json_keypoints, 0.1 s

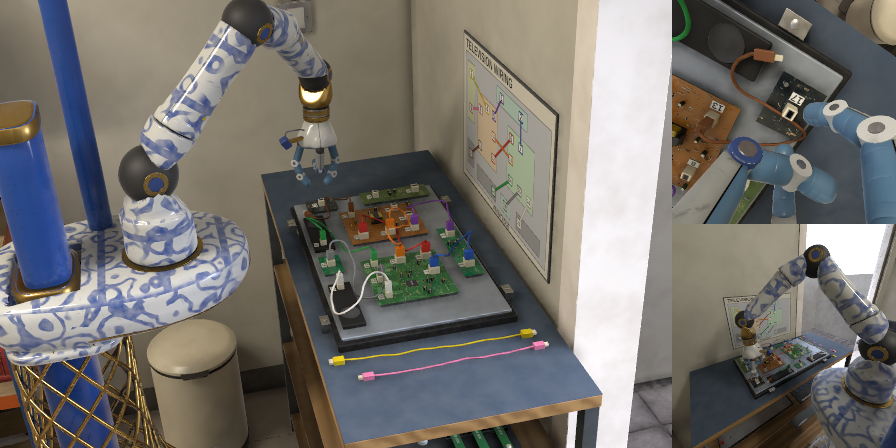R 425 255 99, -6 -8 -99, 3 100 -8, 38, tips 0 29 103, 23 13 146, -22 13 146. Base. Camera 105 -1632 1053, 16 86 -49, 97 -22 -6
{"arm": {"points": [432.3, 264.7, 218.6, 423.9, 225.9, 101.7, 425.5, 283.7, 96.8], "thumb": [0.0, 28.8, 102.6], "index": [23.0, 13.0, 146.4], "middle": [-22.4, 12.8, 146.4]}, "base": [0.0, 0.0, 0.000]}

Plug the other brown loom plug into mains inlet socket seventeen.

{"arm": {"points": [430.0, 260.0, 233.3, 421.1, 221.0, 116.5, 422.6, 278.7, 111.5], "thumb": [0.0, 28.7, 102.7], "index": [22.6, 12.9, 146.3], "middle": [-22.9, 12.9, 146.3]}, "base": [0.0, -0.1, 0.000]}
